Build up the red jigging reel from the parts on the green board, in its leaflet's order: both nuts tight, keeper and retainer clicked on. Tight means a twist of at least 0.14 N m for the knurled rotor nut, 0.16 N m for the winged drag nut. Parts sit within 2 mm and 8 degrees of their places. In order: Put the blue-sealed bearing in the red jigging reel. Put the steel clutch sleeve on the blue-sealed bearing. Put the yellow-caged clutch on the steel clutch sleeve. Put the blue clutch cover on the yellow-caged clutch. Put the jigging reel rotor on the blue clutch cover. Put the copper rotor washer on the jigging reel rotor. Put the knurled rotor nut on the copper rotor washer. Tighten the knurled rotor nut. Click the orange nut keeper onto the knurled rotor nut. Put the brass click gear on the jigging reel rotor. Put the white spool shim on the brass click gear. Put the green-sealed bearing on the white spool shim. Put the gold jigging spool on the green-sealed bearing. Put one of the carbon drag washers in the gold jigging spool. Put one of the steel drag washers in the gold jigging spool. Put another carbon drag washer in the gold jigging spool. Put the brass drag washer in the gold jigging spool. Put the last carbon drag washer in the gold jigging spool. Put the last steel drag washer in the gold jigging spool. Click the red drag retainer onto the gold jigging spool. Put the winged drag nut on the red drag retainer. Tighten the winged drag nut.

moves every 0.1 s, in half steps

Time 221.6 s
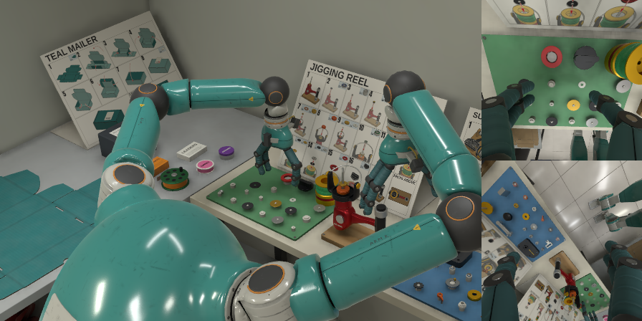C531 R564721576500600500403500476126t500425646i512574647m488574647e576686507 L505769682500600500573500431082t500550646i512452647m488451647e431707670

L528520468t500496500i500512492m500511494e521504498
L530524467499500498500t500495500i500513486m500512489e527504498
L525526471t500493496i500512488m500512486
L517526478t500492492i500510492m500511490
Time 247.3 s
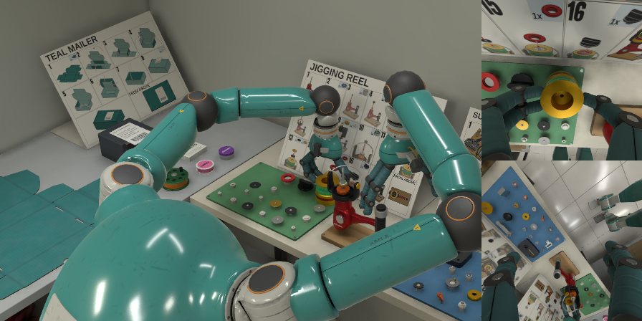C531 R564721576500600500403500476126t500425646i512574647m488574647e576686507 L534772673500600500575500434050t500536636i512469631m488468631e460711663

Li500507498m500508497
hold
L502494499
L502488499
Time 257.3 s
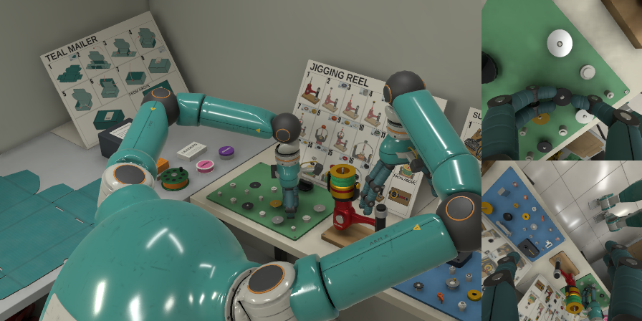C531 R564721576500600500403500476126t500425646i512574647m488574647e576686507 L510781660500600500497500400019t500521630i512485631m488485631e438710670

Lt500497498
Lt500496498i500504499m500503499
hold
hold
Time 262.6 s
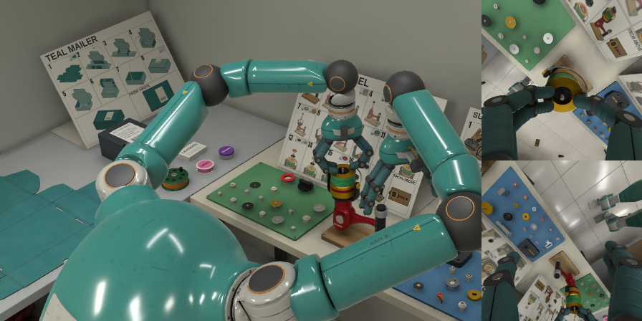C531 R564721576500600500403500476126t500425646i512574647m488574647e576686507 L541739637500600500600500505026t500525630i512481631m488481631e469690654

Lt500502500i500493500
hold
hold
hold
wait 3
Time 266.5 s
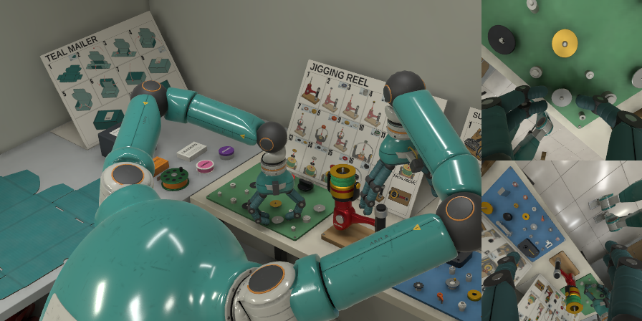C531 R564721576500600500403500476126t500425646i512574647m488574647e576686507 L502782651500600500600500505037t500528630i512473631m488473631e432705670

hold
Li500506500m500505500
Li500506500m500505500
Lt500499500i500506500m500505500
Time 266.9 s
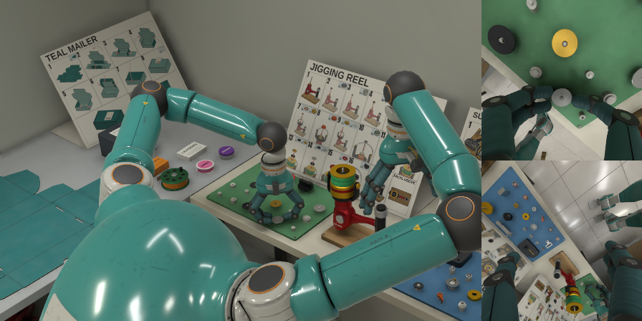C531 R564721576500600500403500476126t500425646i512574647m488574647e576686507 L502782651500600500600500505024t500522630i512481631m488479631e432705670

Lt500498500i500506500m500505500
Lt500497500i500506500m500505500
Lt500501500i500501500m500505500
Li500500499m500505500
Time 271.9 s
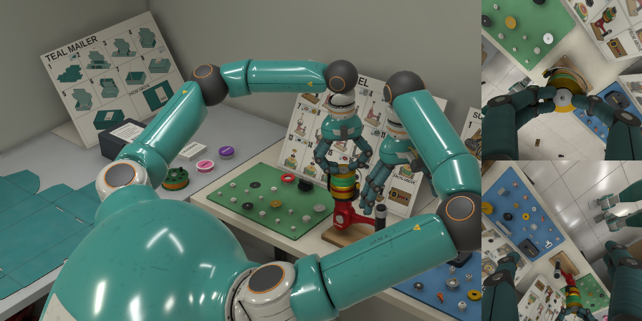C531 R564721576500600500403500476126t500425646i512574647m488574647e576686507 L541739637500600500600500505021t500522630i512485631m488484631e469690654

Lt500505500i500492500m500493500
Li500491500m500492500
hold
hold
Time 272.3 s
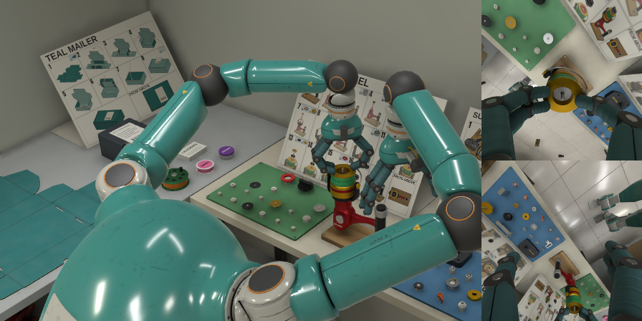C531 R564721576500600500403500476126t500425646i512574647m488574647e576686507 L541739637500600500600500505033t500527630i512476631m488476631e469690654

hold
hold
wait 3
L500480500t500501500i500498500m500498500
L495460504
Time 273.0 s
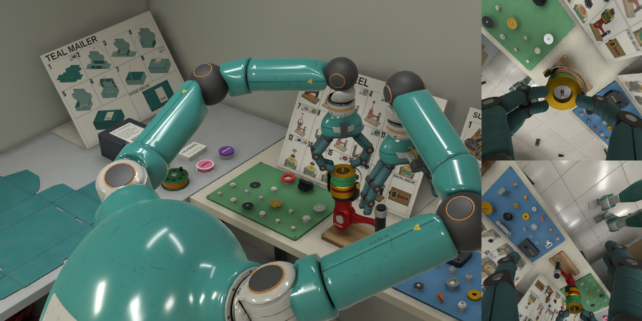C531 R564721577500600500403500476126t500425646i512574647m488574647e576686507 L540737637500600500600500505036t500528630i512474631m488474631e469689654

L472458515
L447472529
L430506540
L421540546e418514543
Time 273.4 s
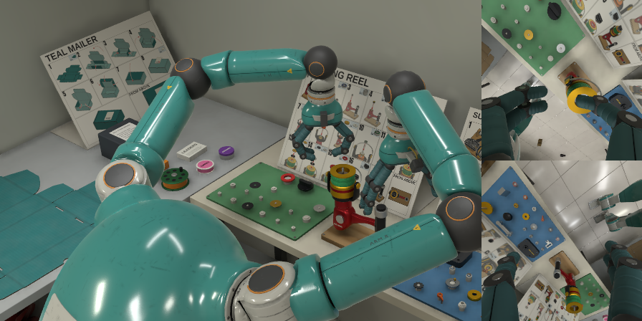C531 R564721576500600500403500476126t500425646i512574647m488574647e576686507 L528734643500600500600500505038t500528630i512473631m488473631e459687658

L419556546e414520540
L419556544e412522534
L419556544e414522527
L419556544e415520520
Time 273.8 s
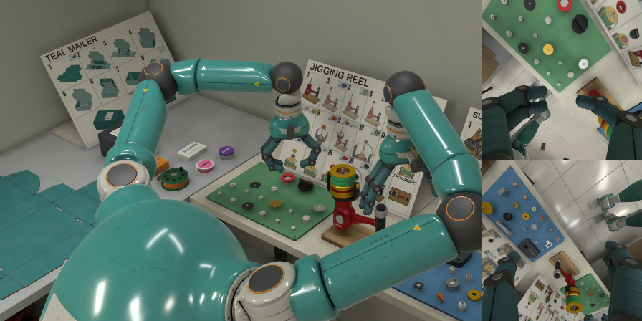C531 R564721576500600500403500476126t500425646i512574647m488574647e576686507 L510747653500600500600500505038t500528630i512473631m488473631e439692666

L419556544
L419556544
L420556544
L424558542
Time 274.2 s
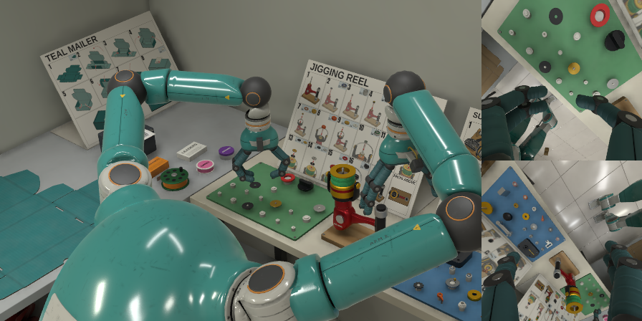C531 R564721576500600500403500476126t500425646i512574647m488574647e576686507 L492760663500600500600500505038t500528630i512473631m488473631e420696668

L436566535
L456570525
L475560514
L491544505
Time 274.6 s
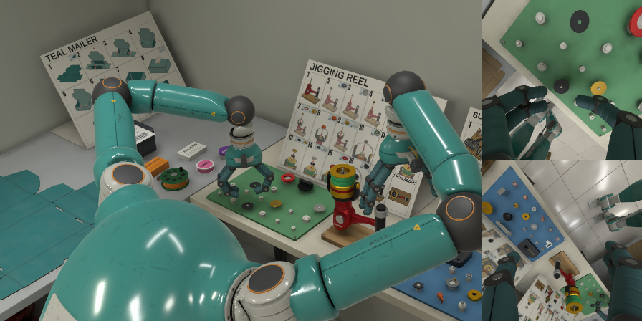C531 R564721576500600500403500476126t500425646i512574647m488574647e576686507 L484773668500600500600500505038t500528630i512473631m488473631e411700667

L498522501
hold
L500500500
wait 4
L500516500
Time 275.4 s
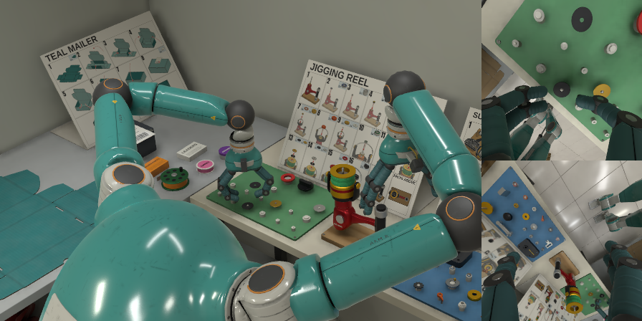C531 R564721576500600500403500476126t500425646i512574647m488574647e576686507 L484775668500600500600500505038t500528630i512473631m488473631e411701668

L500530500
L500532500
L500524500499502498500e504500500
hold
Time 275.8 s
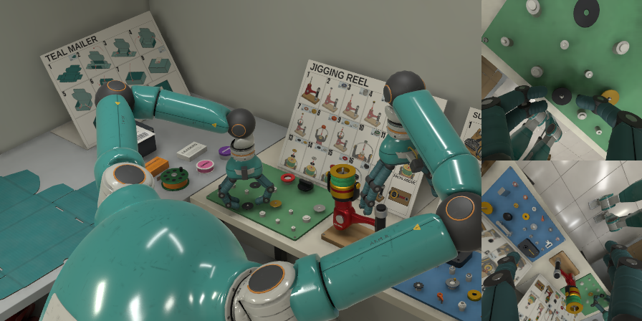C531 R564721577500600500403500476126t500425646i512574647m488574647e576686507 L484781668500600500600500504038t500528630i512473631m488473631e412702668

L500502500
hold
hold
Lt500495500i500505500m500504500
Lt500494500m500505500
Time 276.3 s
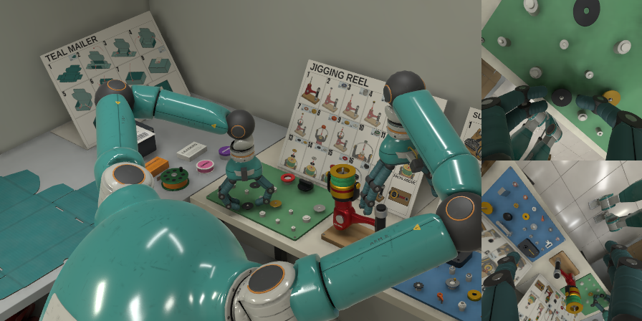C531 R564721576500600500403500476126t500425646i512574647m488574647e576686507 L484782668500600500600500504036t500527630i512474631m488474631e412702668

Li500505500m500505500
Li500505500m500505500
Lt500498500i500505500m500505500
Li500505500m500505500
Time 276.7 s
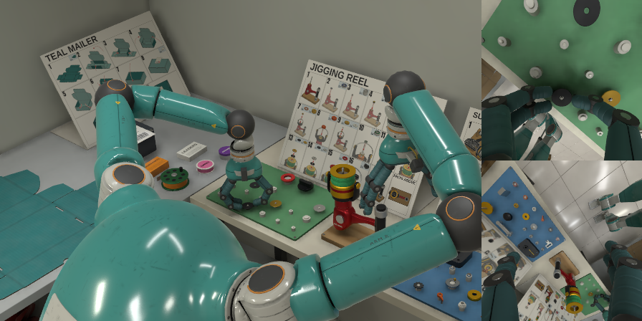C531 R564721576500600500403500476126t500425646i512574647m488574647e576686507 L484782668500600500600500504025t500522630i512480631m488480631e412702668

Lt500497500i500505500m500505500
Lt500496500i500505500m500505500
Lt500501500i500505500m500501500
Lt500499499i500501499m500501499
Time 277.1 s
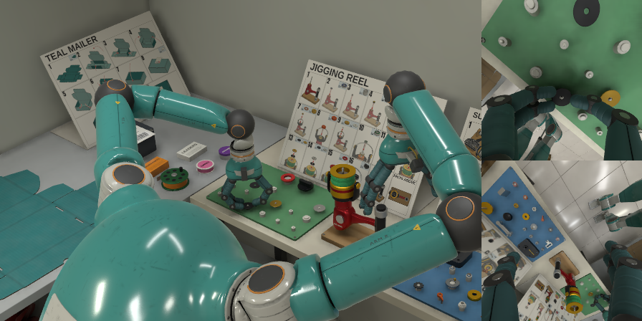C531 R564721576500600500403500476126t500425646i512574647m488574647e576686507 L484781668500600500600500504019t500520630i512484631m488484631e412702668

Lt500497497i500502498m500502498
hold
Lt500495498i500503499m500504499
Lt500496499
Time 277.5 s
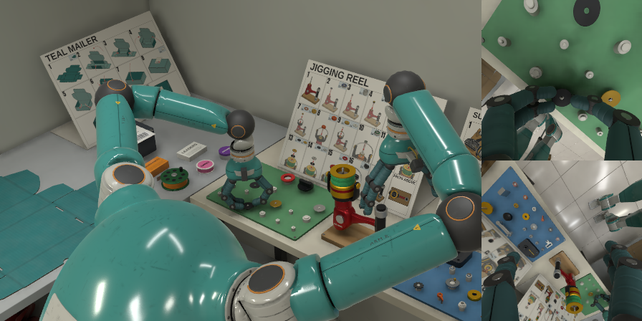C531 R564721576500600500403500476126t500425646i512574647m488574647e576686507 L484782668500600500600500504019t500520629i512485631m488484630e412702668

hold
hold
L500492500
L500484500
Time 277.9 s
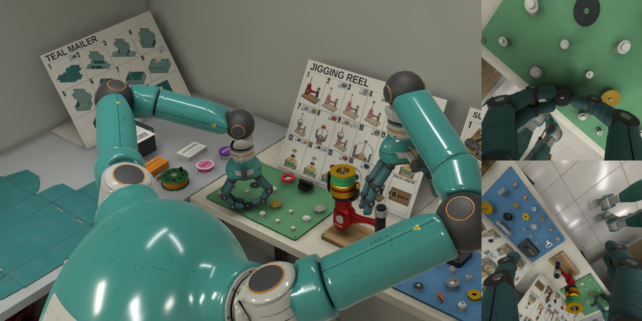C531 R564721576500600500403500476126t500425646i512574647m488574647e576686507 L483781668500600500600500504019t500521630i512485631m488484631e412702668

L502472499
L502458499
L506440498
L512424493
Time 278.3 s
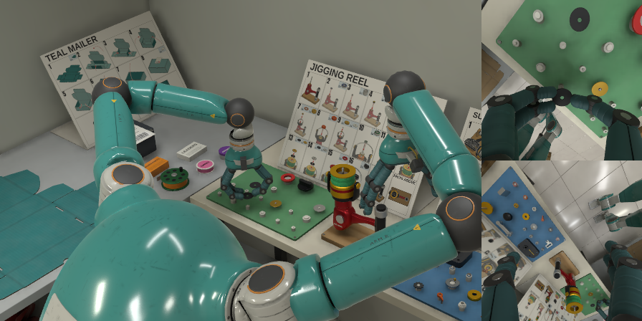C531 R564721576500600500403500476126t500425646i512574647m488574647e576686507 L484772668501600500600499504019t500521630i512485631m488484631e411700667

L525414486501500502500
L535414480
L547420471
L557430465e562474500
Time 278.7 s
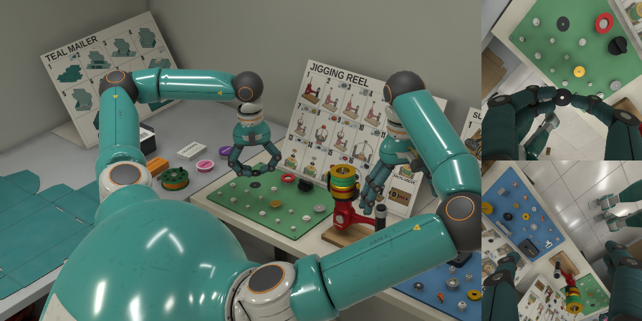C531 R564721576500600500403500476126t500425646i512574647m488574647e576686507 L492753663500600500600500504019t500521630i512485631m488484631e417696667

L568442459
L574452454
L577464451
L579470450
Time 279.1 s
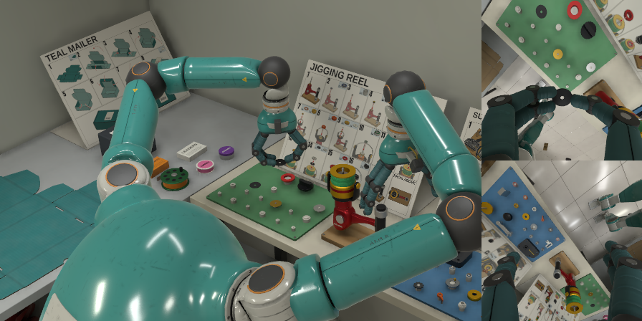C531 R564721576500600500403500476126t500425646i512574647m488574647e576686507 L505743655500600500600500504019t500521630i512485631m488484631e435691666

L583472449
L583474449e590484472
L581476449e585480465
L579476450
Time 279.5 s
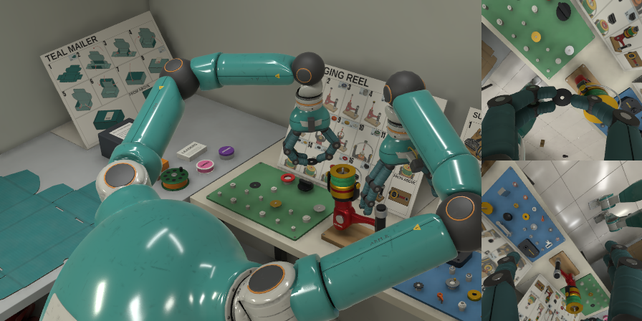C531 R564721576500600500403500476126t500425646i512574647m488574647e576686507 L524737644499600500600501504019t500521630i512485631m488484631e454688660

L574478454
L566484460
L545502472
L522516485
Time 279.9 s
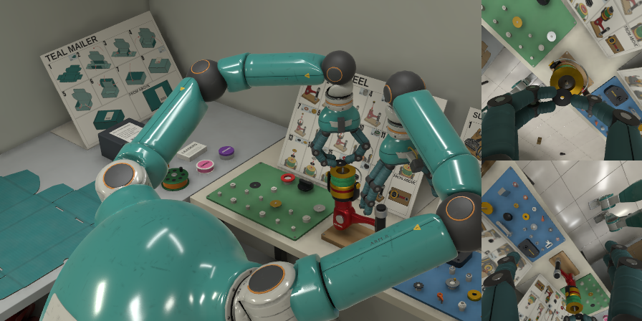C531 R564721576500600500403500476126t500425646i512574647m488574647e576686507 L540733633499600500600501504019t500521630i512485631m488484631e469687652

L507514497
hold
hold
L500502500
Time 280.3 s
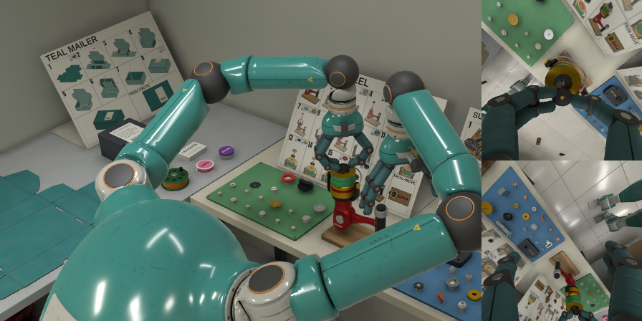C531 R564721576500600500403500476126t500425646i512574647m488574647e576686507 L541735633500600500600500504019t500521630i512485631m488484631e470688652

hold
L500500500
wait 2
L500506511502498499500
L500510522
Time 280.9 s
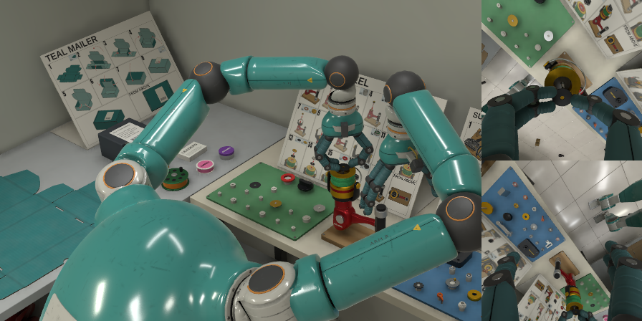C531 R564721576500600500403500476126t500425646i512574647m488574647e576686507 L541736635500600501600500505019t500521630i512485631m488484631e469688653

L499514520
L500514511
L500512504
L500510500
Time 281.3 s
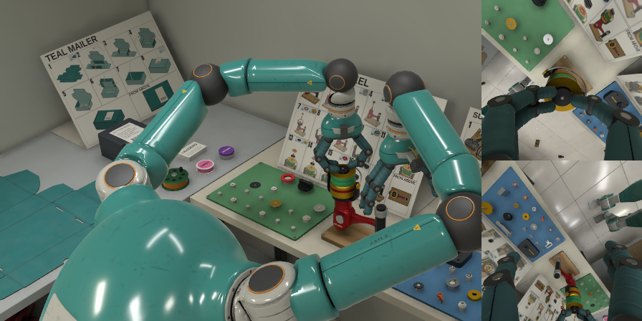C531 R564721576500600500403500476126t500425646i512574647m488574647e576686507 L541739637500600500600500505019t500521630i512485631m488484631e469689654

hold
hold
hold
Lt500498499i500501500m500502500
Lt500499500i500501500m500501500
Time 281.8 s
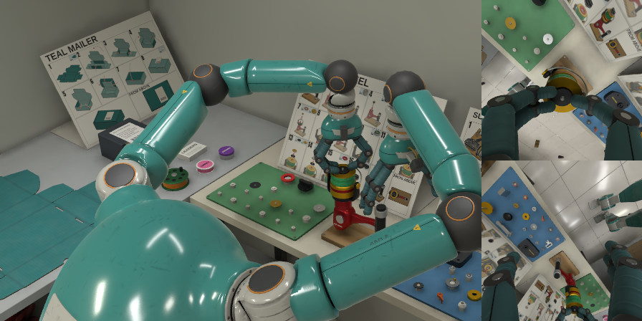C531 R564721576500600500403500476126t500425646i512574647m488574647e576686507 L541739637500600501600500505019t500521630i512485631m488484631e469690654

Lt500502500i500498500m500498500
Lt500503500i500497500m500497500
Lt500505500i500495500m500495500
Lt500507500i500490500m500491500
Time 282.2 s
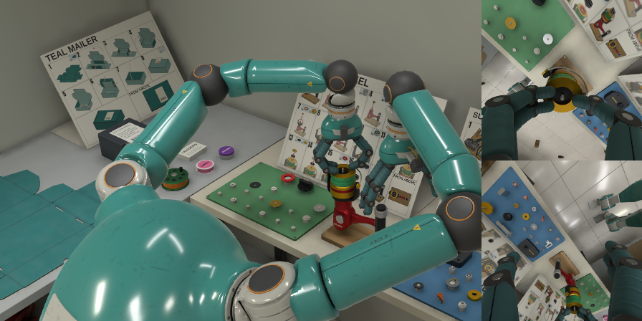C531 R564721576500600500403500476126t500425646i512574647m488574647e576686507 L541739637500600501600500505024t500524630i512483631m488482631e469690654

Lt500504500
Lt500501499
hold
hold
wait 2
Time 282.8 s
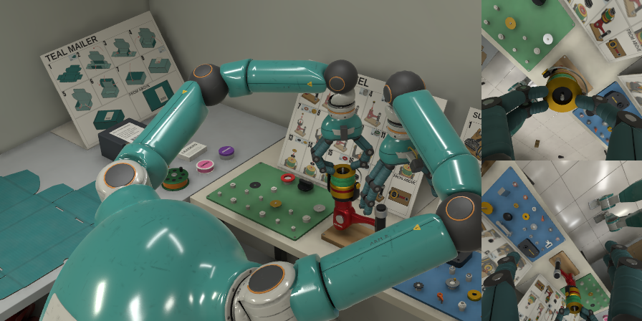C531 R564721576500600500403500476126t500425646i512574647m488574647e576686507 L541739637500600501600500505035t500527629i512474631m488474631e469690654

hold
hold
L498484501t500501500i500499499m500499499
L493468505
L476472520i500499500
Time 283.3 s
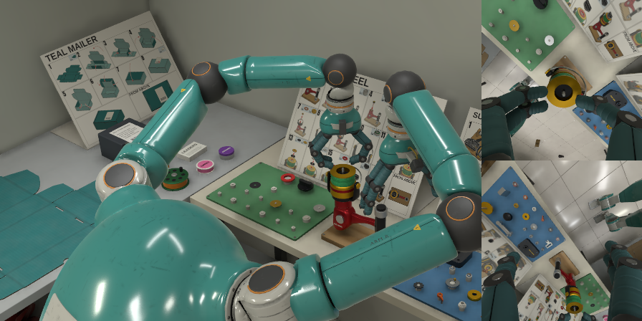C531 R564721576500600500403500476126t500425646i512574647m488574647e576686507 L539735637500600501600500504037t500527629i512473630m488474630e468688654

L453490540t500501500m500499500
L437508552
L430518557
L428524558e425510533
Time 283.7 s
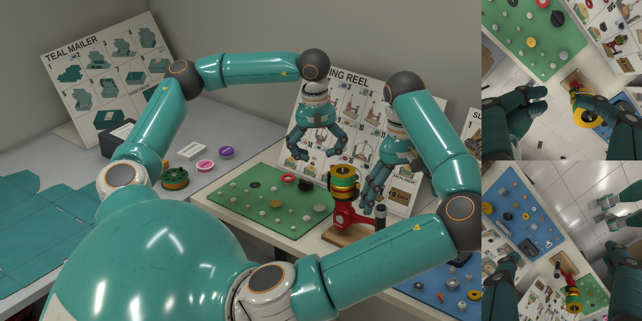C531 R564721577500600500403500476126t500425646i512574647m488574647e576686507 L525737649501600501600499505038t500528629i512473631m488473630e455689661

L430528557e423508528
L432538556
L435548553
L442558548
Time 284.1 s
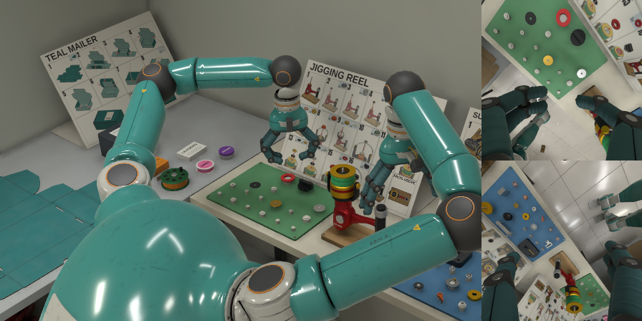C531 R564721576500600500403500476126t500425646i512574647m488574647e576686507 L510746661501600501600499505038t500528629i512473631m488473630e438693666

L449568541
L459578533
L469584525498500501500
L481582516
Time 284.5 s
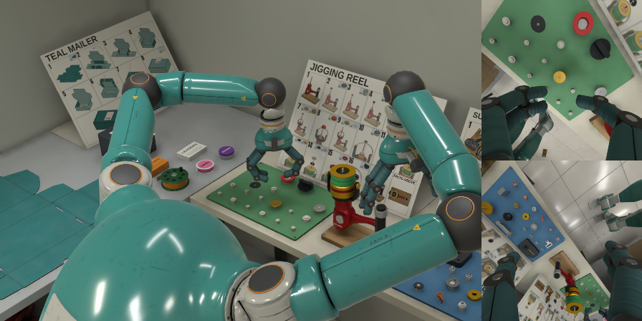C531 R564721576500600500403500476126t500425646i512574647m488574647e576686507 L502764668500600500600500505038t500528629i512473631m488473630e428699669

L489572511e495520504
L495556504e501510502
L498538501e501510502
L499520498
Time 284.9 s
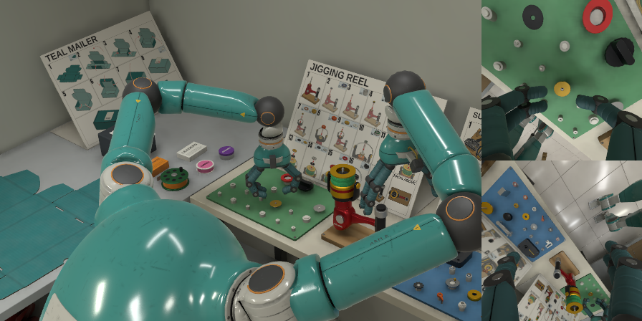C531 R564721576500600500403500476126t500425646i512574647m488574647e576686507 L501775669500600500600500505038t500528629i512473631m488473630e428703669

hold
hold
hold
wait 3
L501516502
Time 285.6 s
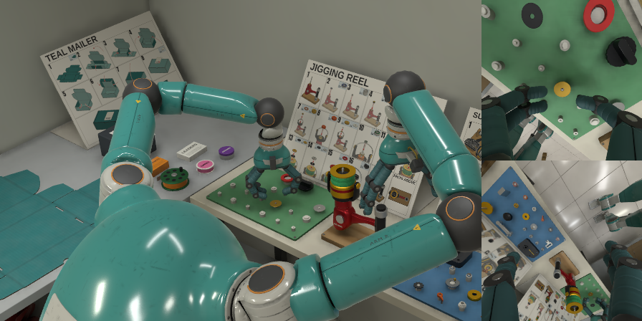C531 R564721576500600500403500476126t500425646i512574647m488574647e576686507 L501775669500600500600500505038t500528629i512473631m488473630e428703669

L503530501
L502532499
L500524500
L500514500
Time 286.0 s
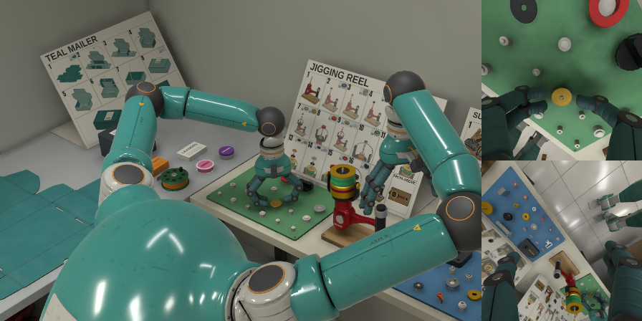C531 R564721576500600500403500476126t500425646i512574647m488574647e576686507 L501781669500600500600500505038t500528629i512473631m488473630e429706670

L500504500
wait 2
Lt500495500i500505500m500505500
hold
Lt500495500i500505500m500505500
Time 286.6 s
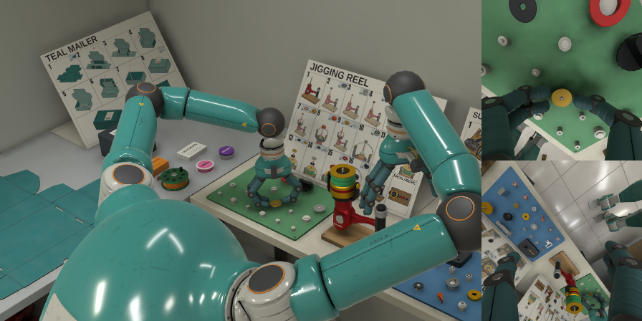C531 R564721576500600500403500476126t500425646i512574647m488574647e576686507 L501782669500600500600500505030t500524629i512477631m488477630e429706670

Li500505500m500505500
Li500505500m500505500
Lt500498500i500505500m500505500
Lt500497500i500505500m500505500
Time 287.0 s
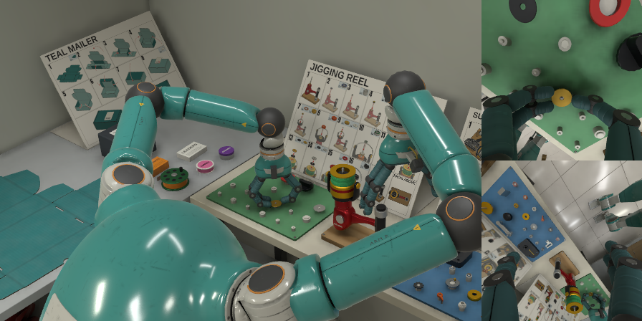C531 R564721576500600500403500476126t500425646i512574647m488574647e576686507 L501782669500600500600500505022t500521629i512483631m488483630e429706670

Lt500496500i500505500m500505500
Lt500501500i500505500m500500501
Lt500499499i500501499m500501499
Lt500497498i500501498m500502498
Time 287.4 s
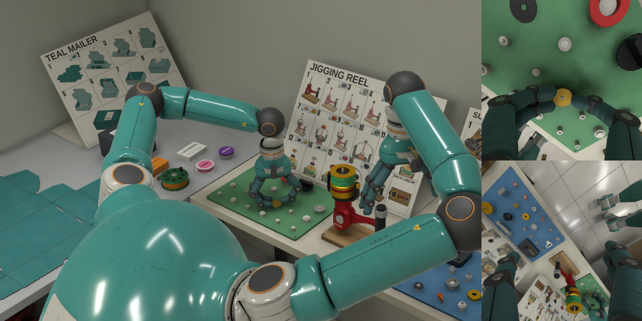C531 R564721576500600500403500476126t500425646i512574647m488574647e576686507 L501782669500600500600500505019t500521630i512485631m488484631e429706670

hold
Lt500496499i500502500m500503500
Lm500503500
hold
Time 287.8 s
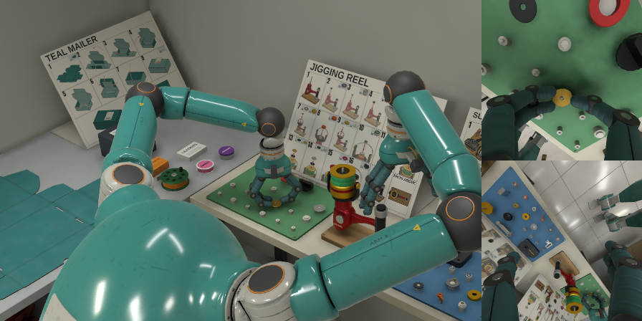C531 R564721576500600500403500476126t500425646i512574647m488574647e576686507 L501782669500600500600500505019t500520630i512485631m488484631e429706670

Li500503499m500503499
Lt500496498
L500498500
L500490500
L500476500
L502462499
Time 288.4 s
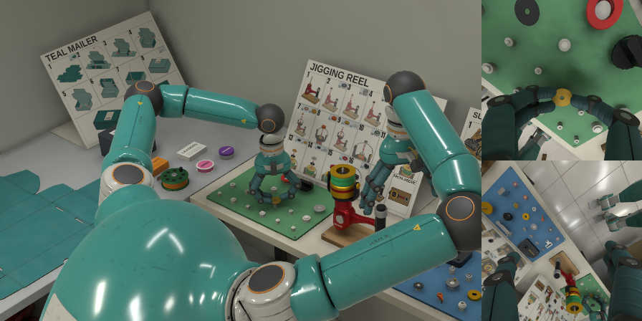C531 R564721576500600500403500476126t500425646i512574647m488574647e576686507 L501778669500600500600500505019t500520630i512485631m488484631e428705670

L505448496
L510432492
L521418481
L532414471e529464491
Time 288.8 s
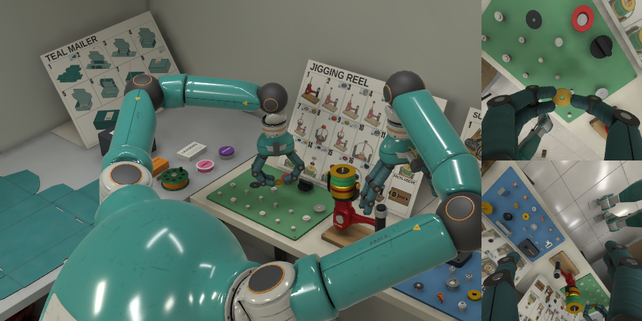C531 R564721577500600500403500476126t500425646i512574647m488574647e576686507 L505762665500600500600500505019t500520630i512485631m488484631e429700669

L541420463
L551428455
L558436450
L563440446
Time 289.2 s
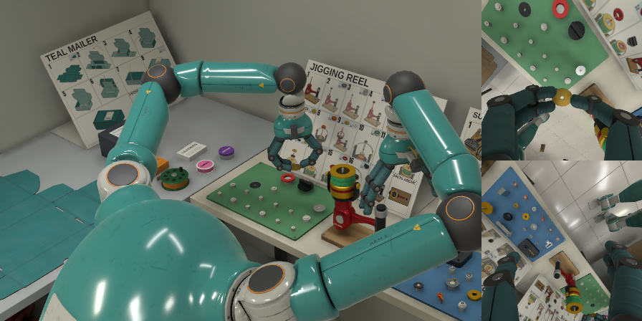C531 R564721576500600500403500476126t500425646i512574647m488574647e576686507 L514748657500600500600500505019t500520630i512485631m488484631e441694666

L564444443
L563446441
L563446441
L564446443502500499500e570470458
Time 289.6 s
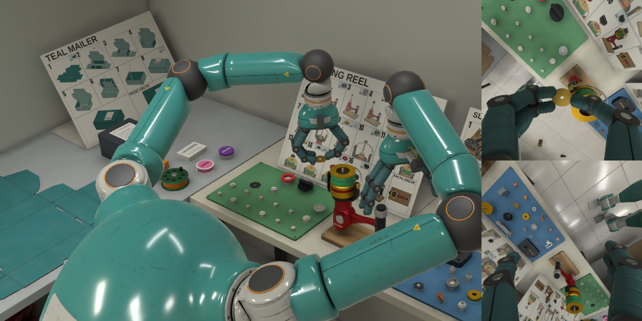C531 R564721576500600500403500476126t500425646i512574647m488574647e576686507 L528736644500600500600500505019t500520630i512485631m488484631e457689660

L561460446e564472456
L554484451
L539510463
L519528482
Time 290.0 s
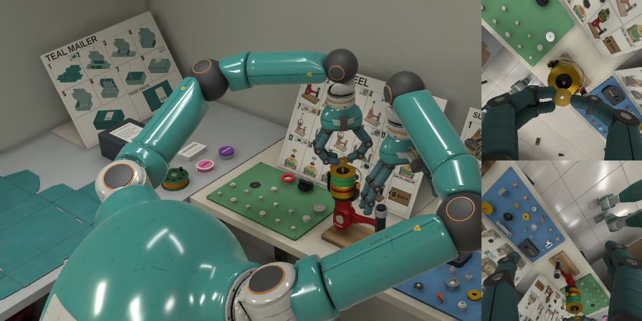C531 R564721576500600500403500476126t500425646i512574647m488574647e576686507 L541732633500600500600500505019t500520630i512485631m488484631e469686652

L505528496
hold
hold
L500500500
hold
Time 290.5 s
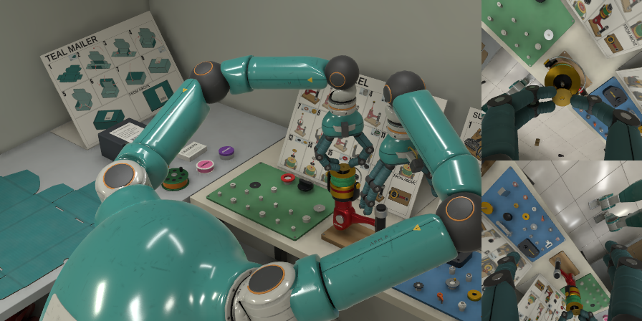C531 R564721576500600500403500476126t500425646i512574647m488574647e576686507 L541735633500600500600500505019t500520630i512485631m488484631e470687652

hold
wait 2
L500506511
L500512522
L499514520498500501500
